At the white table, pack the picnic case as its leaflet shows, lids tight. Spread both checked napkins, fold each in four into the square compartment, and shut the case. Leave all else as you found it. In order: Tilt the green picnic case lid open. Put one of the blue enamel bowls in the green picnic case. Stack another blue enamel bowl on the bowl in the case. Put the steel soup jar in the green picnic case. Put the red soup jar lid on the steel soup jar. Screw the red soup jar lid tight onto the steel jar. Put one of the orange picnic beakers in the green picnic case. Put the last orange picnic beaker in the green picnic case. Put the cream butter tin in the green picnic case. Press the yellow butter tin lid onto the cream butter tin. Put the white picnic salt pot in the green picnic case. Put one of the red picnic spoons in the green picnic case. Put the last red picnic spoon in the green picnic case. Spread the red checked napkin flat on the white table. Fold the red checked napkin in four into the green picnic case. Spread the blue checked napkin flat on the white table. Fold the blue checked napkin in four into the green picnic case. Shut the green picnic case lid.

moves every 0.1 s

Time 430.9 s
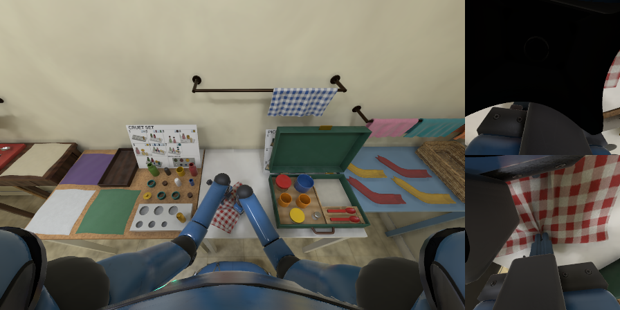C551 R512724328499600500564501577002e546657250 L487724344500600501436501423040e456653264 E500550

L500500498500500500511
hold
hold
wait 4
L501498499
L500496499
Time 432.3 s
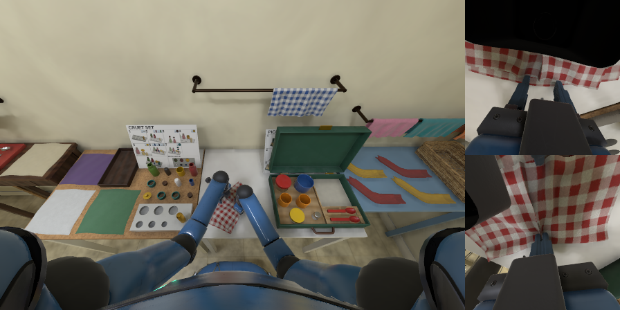C551 R512724328499600500564501577002e546657250 L485722347500600500436501423051e456653265 E500550

L497501501
L498501499
hold
hold
L502502499
L504504499
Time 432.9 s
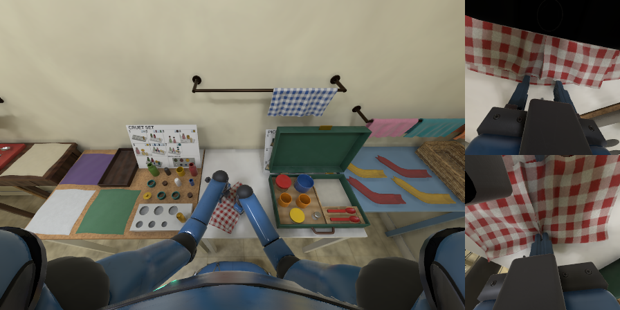C551 R512724328499600500564501577002e546657250 L485722347500600500436500423051e456652266 E500550

L503504499
L502504498
L501503498
hold
L500501498500500500497
L500501498500500500490
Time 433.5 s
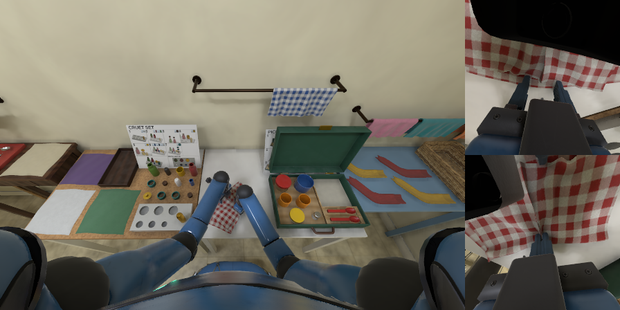C551 R512724328499600500564501577002e546657250 L485724347500600500436500423051e457652267 E500550

L500501498500500500490
L500501498500500500490
L500501498500500500505
L500501499501500500509
hold
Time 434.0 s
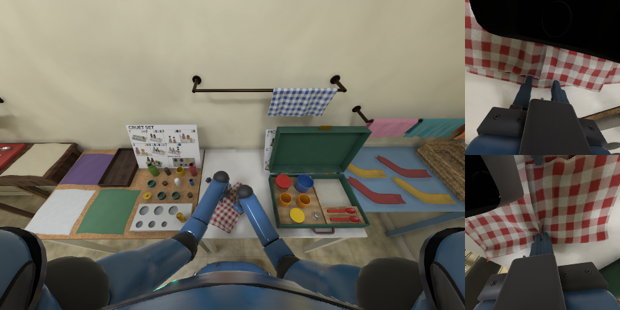C551 R512724328499600500564501577002e546657250 L485724347500600501436501423041e457652267 E500550

hold
hold
hold
hold
L500501498500500500495
hold
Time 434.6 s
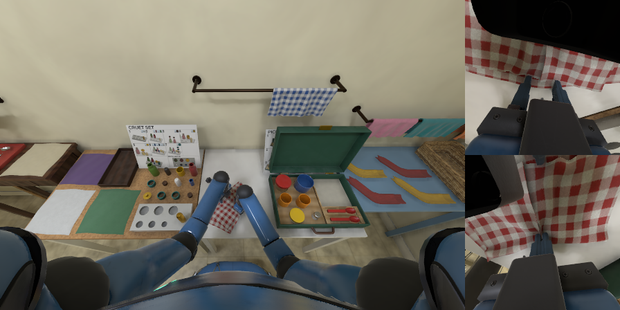C551 R512724328499600500564501577002e546657250 L485724347500600500436500423045e457652267 E500550

hold
hold
L501501498500500500494
hold
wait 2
L500501498501500500494
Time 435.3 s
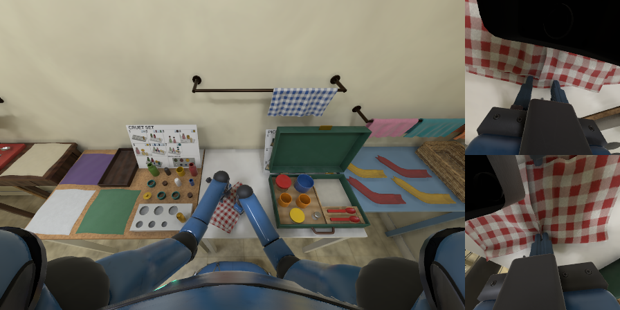C551 R512724328499600500564501577002e546657250 L486724347500600500436500423039e457652267 E500550

hold
L500501498500500500500
hold
L500501499500500500495
hold
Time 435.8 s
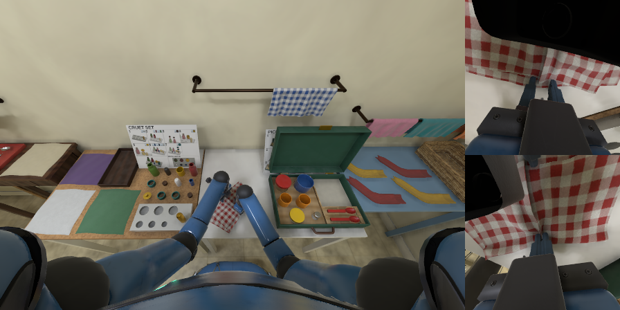C551 R512724328499600500564501577002e546657250 L485724347500600500436500423028e457652267 E500550

hold
hold
L500501498501500500494
hold
L500501498500500500500
hold
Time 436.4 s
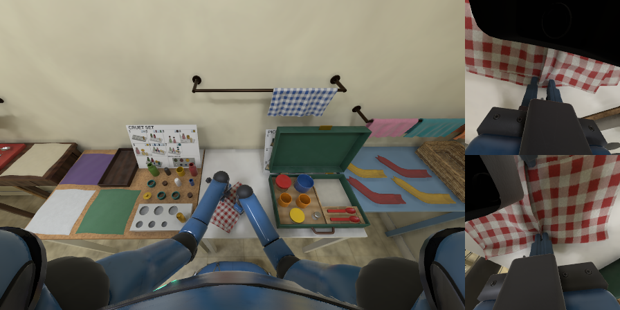C551 R512724328499600500564501577002e546657250 L485724347500600501436501423022e457652267 E500550

L500501498500500500494
hold
hold
hold
L500501499500500500495
hold
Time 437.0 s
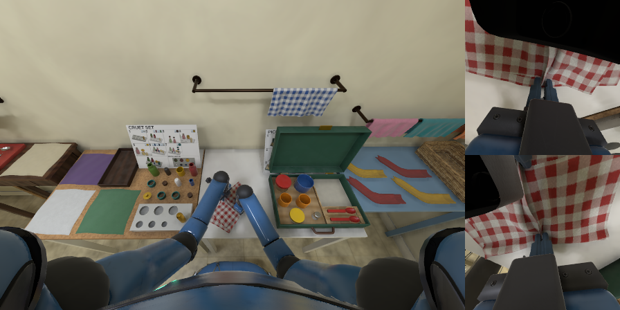C551 R512724328499600500564501577002e546657250 L485724347500600500436500423011e457652267 E500550

hold
hold
L501500498501500500496
hold
hold
hold
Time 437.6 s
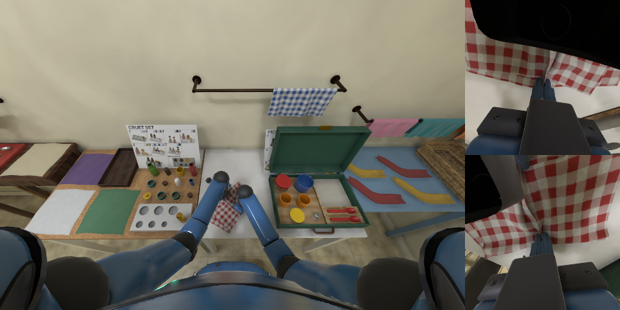C551 R512724328499600499564501577002e546657250 L486724347500600501436501423005e457652266 E500550

L500500498500500500495
hold
L500500499
hold
hold
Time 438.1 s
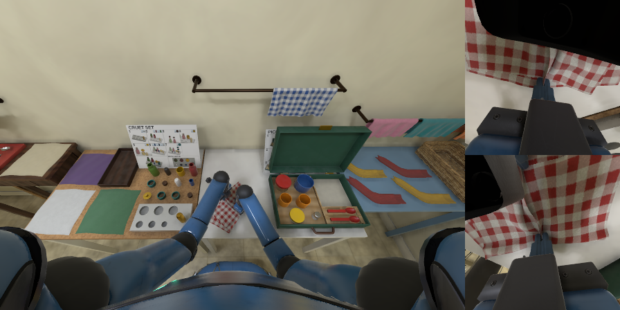C551 R512724328499600500564501577002e546657250 L485723347500600500436501423002e457652267 E500550

L500500498
hold
L500500498
hold
L500500498
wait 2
L501501498
L501502498500500501510
L500502498500500501508
hold
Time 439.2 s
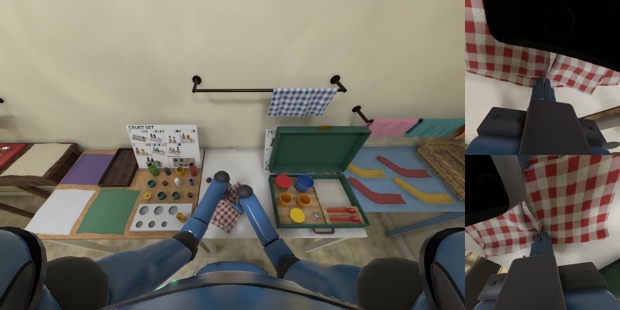C551 R512724328499600500564501577002e546657250 L486724347499600500436500423010e457652267 E500550

hold
L500501498500500500508
hold
hold
hold
hold
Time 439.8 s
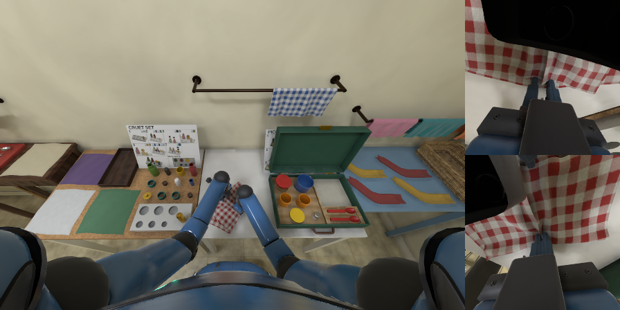C551 R512724328499600500564501577002e546657250 L485724347500600500436500423020e457652267 E500550

hold
L500501498500500500511
hold
L500501498500500500510
hold
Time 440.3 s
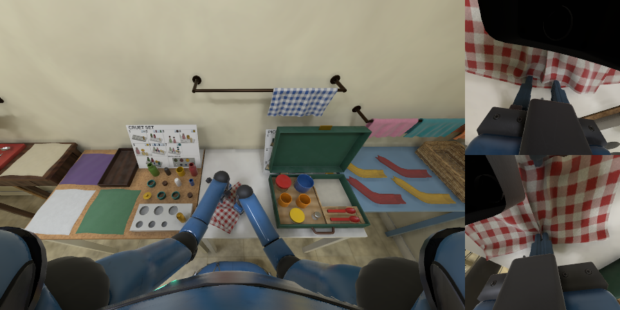C551 R512724328499600500564501577002e546657250 L485724347500600500436499423041e457652267 E500550

L501501499501501500510
hold
L500501499500500500500
hold
hold
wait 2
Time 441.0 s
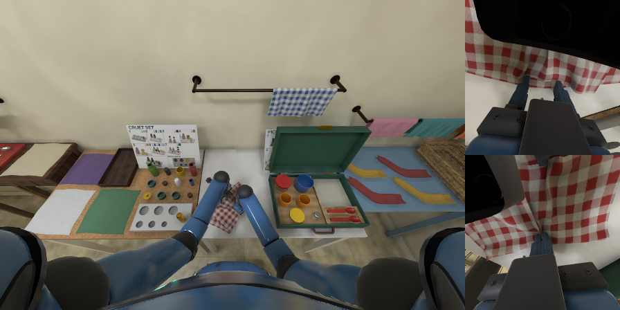C551 R512724328499600500564501577002e546657250 L485724347500600500436500423050e457652267 E500550

L500498499
L501494499
L502493499
L502496496
L503498495
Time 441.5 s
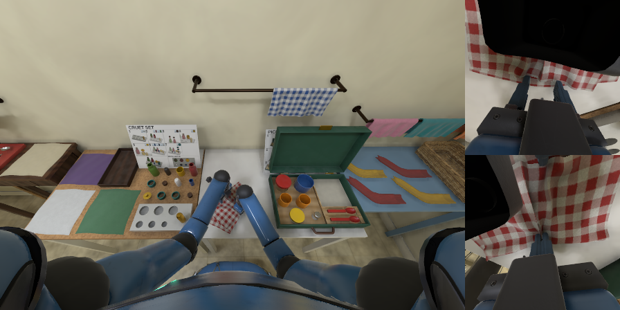C551 R512724328499600499564501577002e546657250 L486721346500600500436500423050e457652266 E500550

L504500495
L503502496
L502504497
L501505498
L500505498
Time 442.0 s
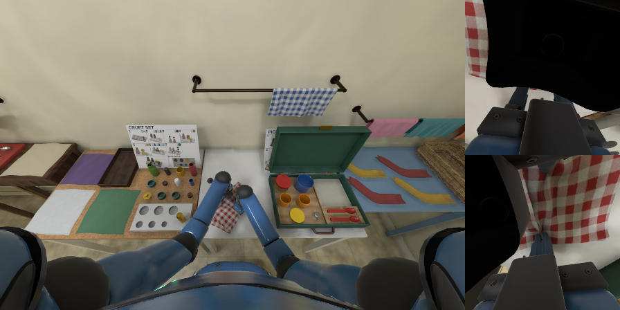C551 R512724328499600499564501577002e546657250 L487723346500600500436500423050e457652266 E500550

hold
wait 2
L500501498
L500502498
L500503498
hold
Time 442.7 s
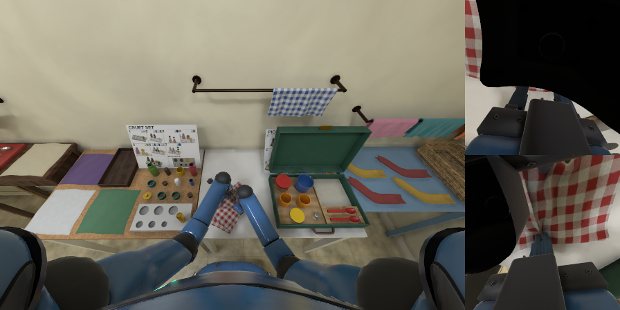C551 R512724328499600500564501577002e546657250 L487724346500600500436500423051e457652266 E500550

L500503498
hold
L500504498
hold
L500504498500500500494
hold
L500503499
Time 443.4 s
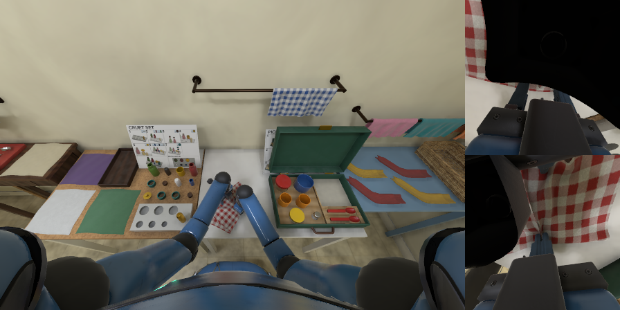C551 R512724329499600500564501577002e546657250 L487724346500600500436500423051e457652267 E500550

hold
hold
L501502499
L501501500501500500495
hold
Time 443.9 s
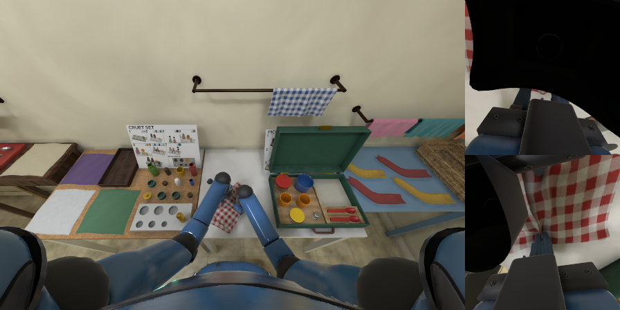C551 R512724328499600500564501577002e546657250 L487724345500600500436500423040e457652266 E500550

hold
hold
L500501500501500500495
hold
L500502498
L500503498
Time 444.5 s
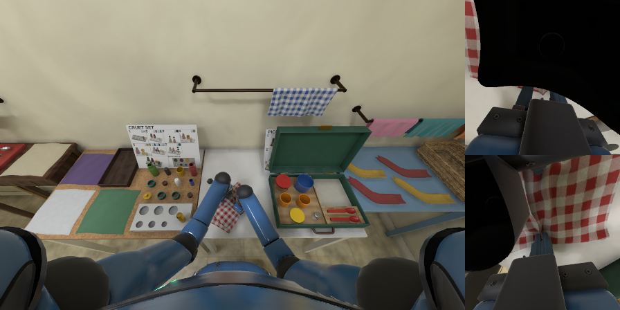C551 R512723328499600500564501577002e546657250 L487724346500600500436500423035e457652266 E500550

L500503498500500500495
hold
hold
hold
L500504498500500500494
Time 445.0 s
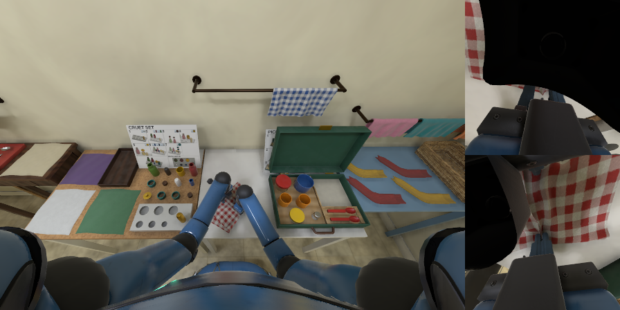C551 R512724328499600500564501577002e546657250 L487724346500600500436500423025e457652266 E500550

hold
L500503498
hold
L500503499500500500495
hold
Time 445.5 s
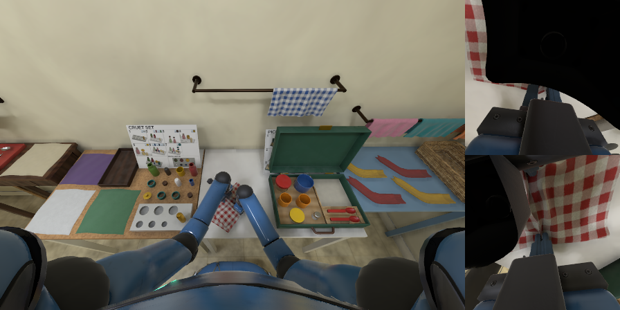C551 R512724328499600500564501577002e546657250 L487724346500600499436499423020e457652267 E500550

hold
hold
L501503499501500500495
hold
hold
L501502499
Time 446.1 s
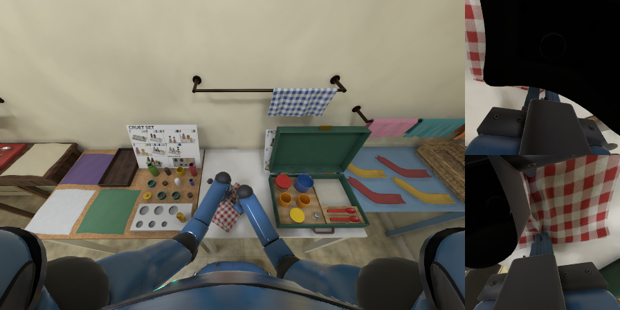C551 R512724329499600500564501577002e546657250 L487724346500600500436500423016e457652267 E500550

L501502499501500500494
hold
hold
L500502499
L500502499500500500497
L500503499
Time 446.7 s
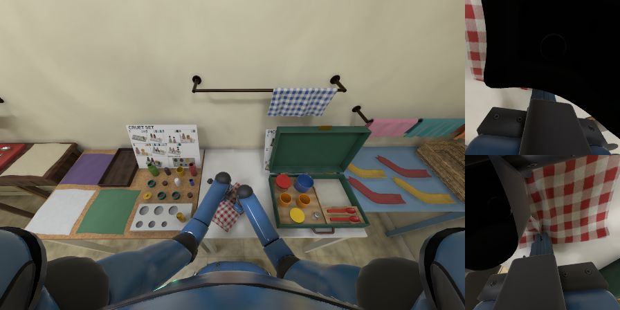C551 R512723328499600500564501577002e546657250 L487724346500600500436500423004e457652266 E500550

L500503498500500500503
hold
L500503499500500500495
hold
hold
hold
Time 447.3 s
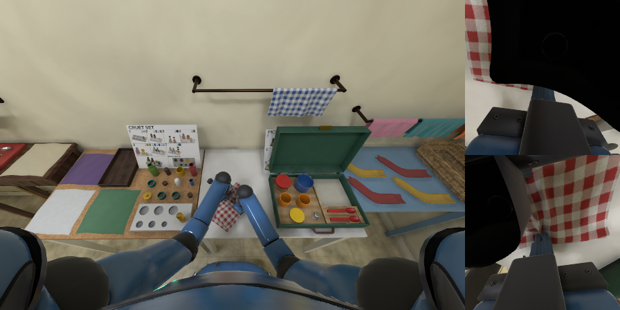C551 R512724328499600500564501577002e546657250 L487724346500600499436499423003e457652267 E500550

L500502499
R499501499
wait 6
R500499499501499499500 L500500498
R500495499501498499500 L500496498501499500500
R499490498500497500500 L500490499501497500500
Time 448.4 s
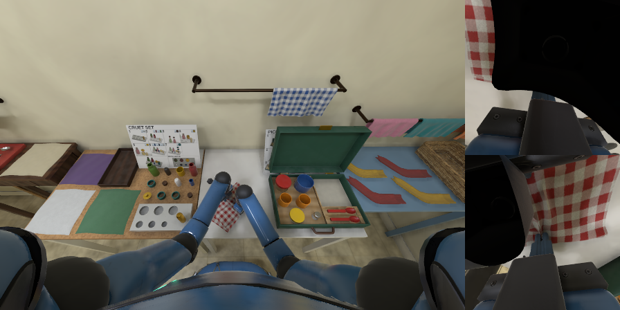C551 R512722328500600500563500578002e546657250 L487723346500600500437500422003e457652265 E500550

R500485498500496500500 L500485499501496500500
R500481499501496499500 L500480499501496499500
R500478500503496498500 L501478499502496498500
R500477500504497497500 L501477500503497498500
R501478501504497497500 L500478500504498498500
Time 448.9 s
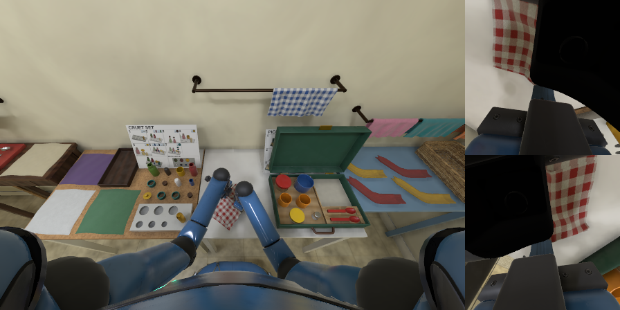C551 R512711329502600504557495582002e546657248 L487712346502600504443504418003e456653263 E500550

R501478502504498497500 L500478500504498497500
R501478503504498497500 L500478501504497497500
R501479505504496497500 L500478501505496497500
R502480505505494497500 L501479501505494498500
R503481507505492497500 L502480501505492498500
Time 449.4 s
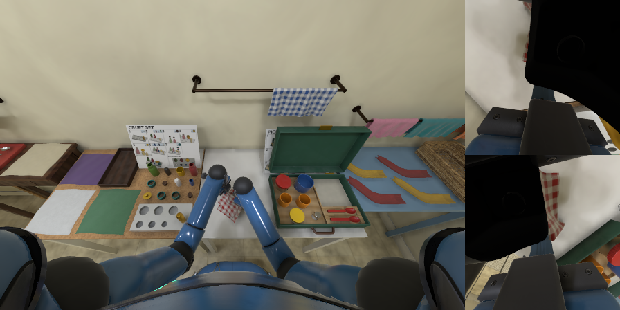C551 R513699332507599511552487584002e546657249 L487700347507599512448514416003e454654260 E500550

R505481508505491497500 L503481502505491498500
R506481510505491498500 L503482502505491498500
R507483511505490498500 L503483502505491498500
R507485512505490497500 L503485502505491498500
R507487513506491497500 L504486502505491498500
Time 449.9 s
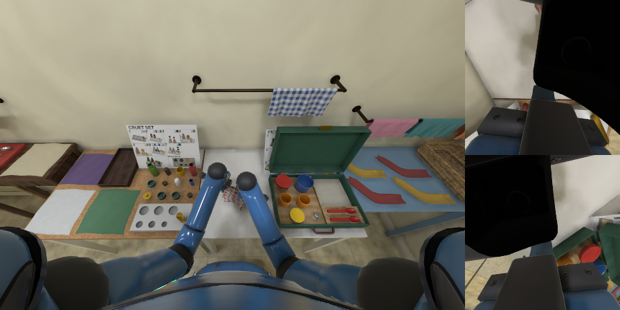C551 R516688339508597523534476591002e546657250 L488688349508597524466525409003e454655258 E500550

R506490513506491498500 L504489502505491498500
R506492512505491498500 L503493502505491498500
R506495511504490499500 L503496501504490499500
R504497511503489500500 L504497501503489500500
R504498510502489500500 L504497501502489500500
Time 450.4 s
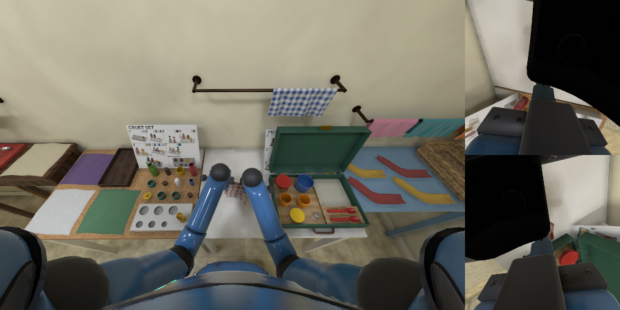C551 R520684346505595532516467593002e546656252 L490684351505594532484533407003e455655258 E500550

R504498510502490500500 L504498500502490500500
R504498511502490500500 L504498500502490500500
R504498511502489500500 L505498500502489500500
R504498510502489500500 L505498500502489500500
R504499510502490500500 L506499500502490500500
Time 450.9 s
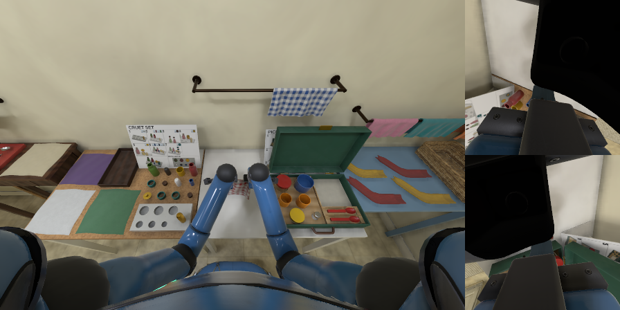C551 R522682353497593535496465593002e547656254 L493682352498593536503536407003e457654259 E500550

R504499511503490500500 L506499500501490501500
R503499511503489500500 L506499500501489501500
R503499511502489500500 L506499500502489500500
R504499511502490500500 L506499500502490500500
R503500510502490500500 L506500500502491500500
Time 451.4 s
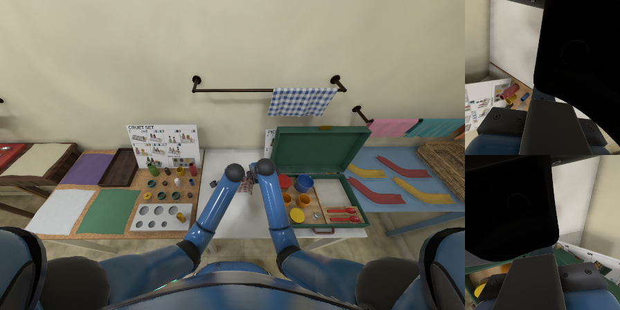C551 R525681360490592538478461589002e547655258 L496682353490592537522539410003e461653261 E500550

R503500509502491500500 L506500499502491500500
R502500507502493500500 L505500499502492500500
R502500505501494499500 L504500499501494500500
R501500503 L503500498
R500501501500498500500 L502500498500498500500
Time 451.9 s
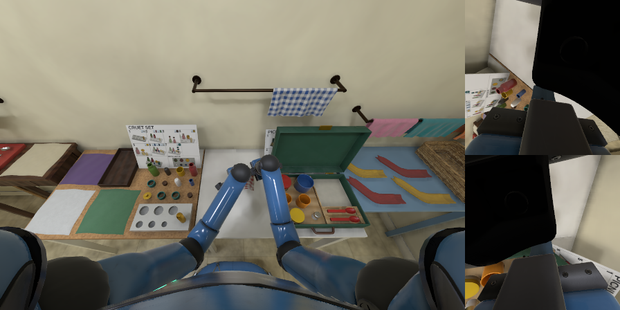C551 R526681365485591538467459585002e548654261 L498681354485591538533541415003e463652262 E500550

hold
hold
hold
hold
hold
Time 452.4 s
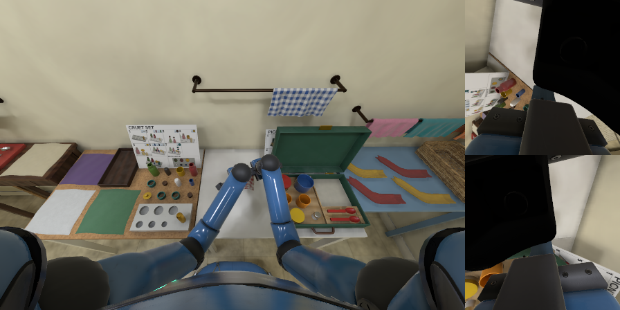C551 R526681365485591538466459585002e548654262 L498681354484591538534541415003e463652263 E500550

hold
R499498499 L501499498
R499493499e498485522 L501493498e506485517
R500485498e498476521 L500485498e506476517
R500479498e498472521 L500479498e506471517
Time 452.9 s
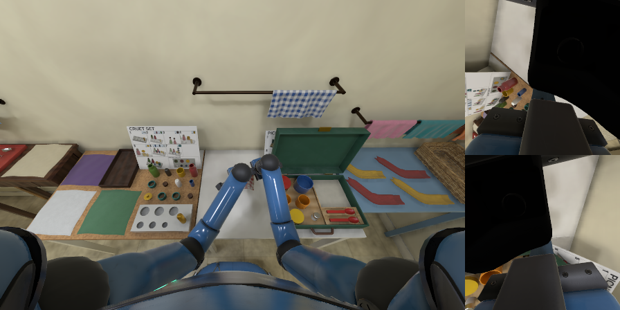C551 R526681365485591538466459585002e548654261 L498681354485591538534541415003e463652262 E500550

R500475498e497472523 L500475498e507471519
R500475498e497472523 L501475498e507472519
R500480498e498473522 L501480498e507472518
R499483499e498473521 L501482498e506473518
R499482499e498473522 L500482498e506473518
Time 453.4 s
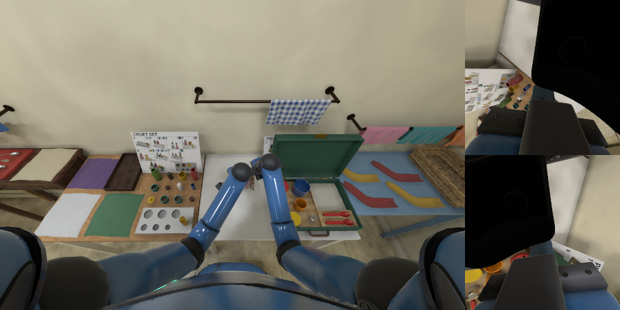C551 R526680365485591538466459585002e548654262 L498680353485591538534541415003e464652262 E500550

R500481498e498473522 L500481498e507473518
R500483498e498473521 L501484498e506473518
R499490498e498475520 L501490498e506475517
hold
hold
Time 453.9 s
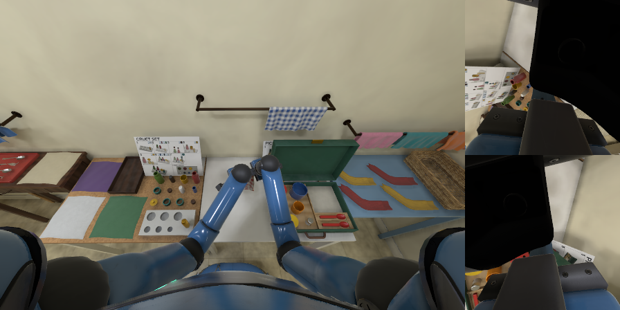C551 R526682364485591538466459585002e548654261 L498682353484591538534541415003e463652262 E500550

hold
hold
hold
R500500498
hold
hold
